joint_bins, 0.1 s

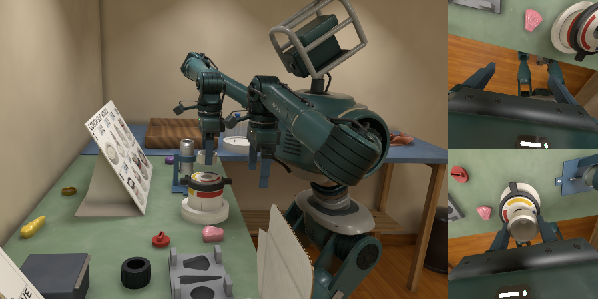R joints 119 21 -98 110 -63 84 95, 353 -27 171, 0 -1 -100, -18 -98 1, 54. L joints 103 48 -73 135 115 -102 -101, 278 151 180, 0 -1 -100, -21 -98 1, 110. Torso joints 337. Base. Camera 670 922 482, -35 -90 -27, -94 35 5

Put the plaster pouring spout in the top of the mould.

126 127 126 129 125 125 129 102 128 128 128 128 128 128 128 255 128 128 128 128
